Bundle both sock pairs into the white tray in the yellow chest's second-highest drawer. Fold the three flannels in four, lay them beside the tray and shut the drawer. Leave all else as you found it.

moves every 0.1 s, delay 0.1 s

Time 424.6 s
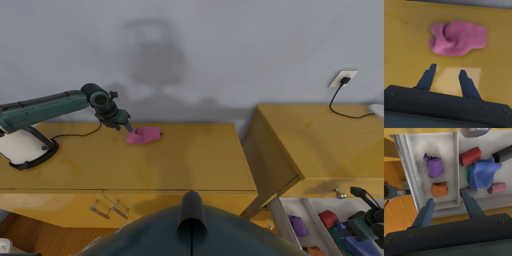C543 R633643269513599500598487517060e634532220 L423605357500597526599505484050e382543280 E500543

R465490499499486507500
R465490500499486506500
R464490502499487506500
R464488506499487504500
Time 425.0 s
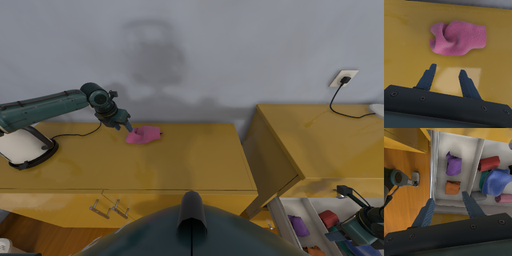C543 R619638269503600500593497537060e634530218 L423605357500597526599504484050e382543280 E500543

R465487510499488502500
R465487513500488501500
R465486515500489500500
R465486516500488500500
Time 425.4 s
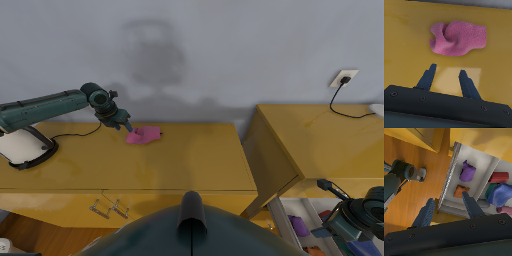C543 R604632272499600500584501554060e635531221 L423605357500597526599505484050e382543280 E500543

R466486517500488500500
R466486517500489500500
R466485518500489501500
R466485520500487502500
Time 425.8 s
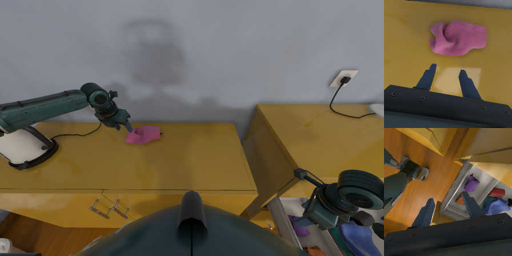C543 R589626279500600500574500567060e636537231 L423605357500597526599505484050e382543280 E500543

R467486522501486503500
R466486523502485504500e498512534
R466486524502485505500
R468486524502486505500
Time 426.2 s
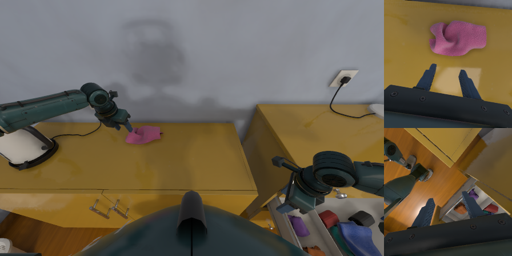C543 R574620288496600500559502581060e635544245 L423605357500597526599505484050e382543280 E500543

R467486524502486505500
R467487525502485505500
R466490526502486505500
R464494528504490506500
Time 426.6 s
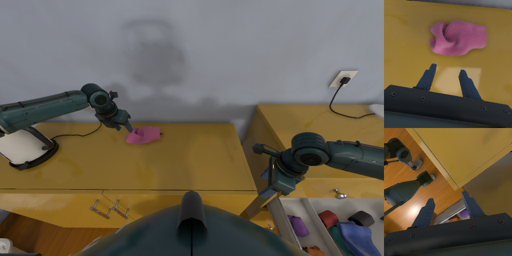C543 R560614298489599501540503592060e631549260 L423606357500597526599505484050e382543280 E500543

R463497529505495508500e486505530
R462500530505496510500e484506528
R462502531506497510500
R461504531506497510500
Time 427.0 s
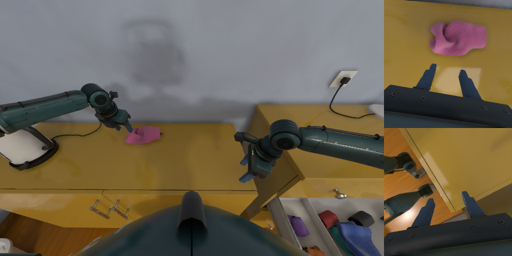C543 R545613310478597505529501596060e624552274 L423605357500597526599505484050e382543280 E500543

R461503531506497509500
R461503532506496509500
R461503532506497510500
R462503531506497510500
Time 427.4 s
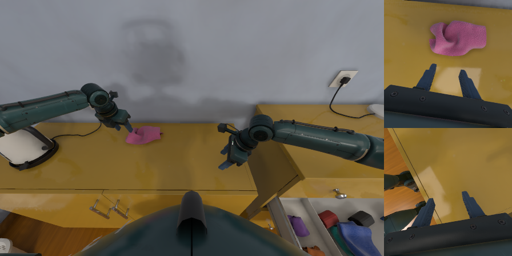C543 R528614323464593511524497597060e615557285 L423605357500597526599505484050e382543280 E500543

R462503531506497510500
R462503532506497510500
R465502529506497509500
R477501519504498506500
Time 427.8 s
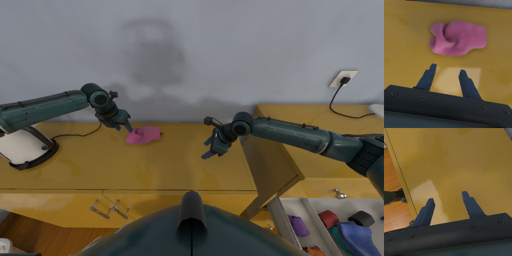C543 R511615336451585516520493598060e605563292 L423605357500597526599505484050e382543280 E500543

hold
hold
hold
hold
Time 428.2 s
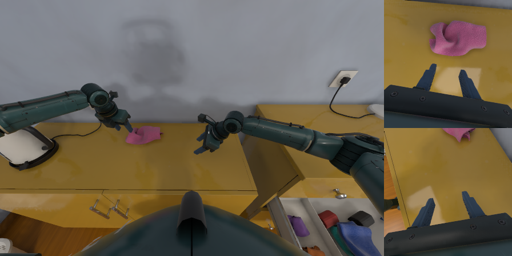C543 R505615341446582518518491598060e601565295 L423605357500597526599505484050e382543280 E500543

hold
R510496494500498503500e513495492 L511506508500498500496
R519491488500496506500 L522513517500495499492
R525488485500496508500 L528516521499494499500
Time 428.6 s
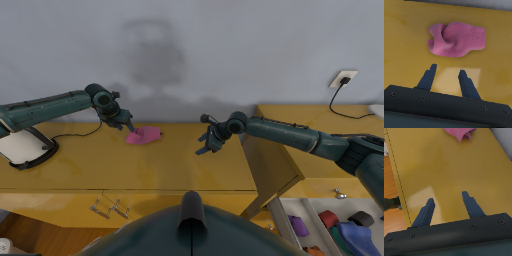C543 R508614339443581517517491598060e603565294 L426607360500597526599504486044e383543281 E500543

R524489484500496509500 L528516521499495498496
R522488485500495509500 L526516519500495498500
R520488486500495508492 L525516518500495499500
R518488488499495508500 L523516515499496499500
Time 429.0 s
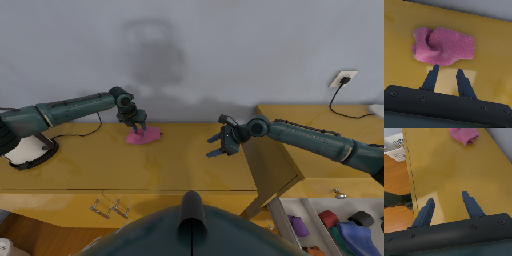C543 R518609333433573513512493599060e615563283 L437614368500597525600502494038e394547292 E500543

R516489489498495508484 L522516513499497499500
R513489491498494508500 L520517510499497500500
R511489492498494508491 L520517509499498500500
R511489492497495508500 L519517509499498499500
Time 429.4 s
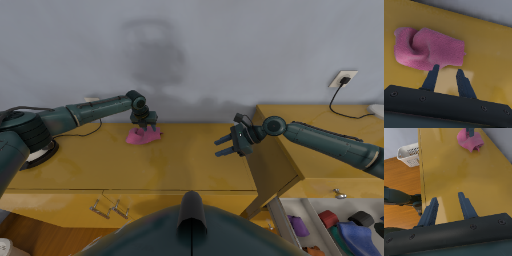C543 R525604328423563505504497600036e622562274 L447622374499597522600501499038e406553300 E500543

R511489493497495508500 L517516508499498499500
R507493496 L511510505
hold
hold
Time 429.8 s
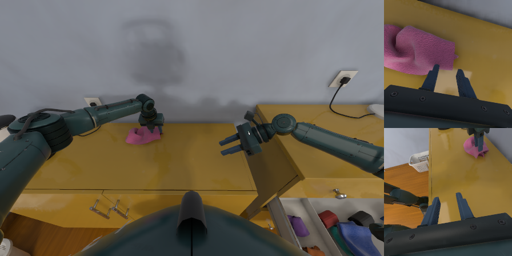C543 R528601326418558500500499600035e623562271 L452627376500598521600500501038e412555302 E500543

hold
hold
hold
L501500499500505505500
L503499498499511510497
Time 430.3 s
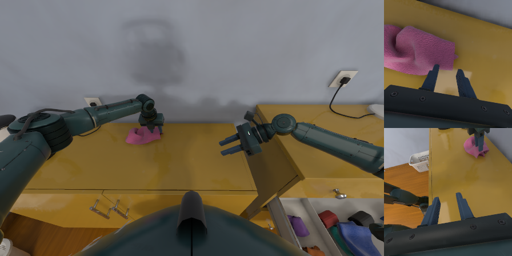C543 R528601326418558500500500600035e623562271 L452627376499598521600501500038e412555302 E500543

L506499498499514512500
L505498498500514512500
L504499498500514511500e509492505
L504498498500514511500
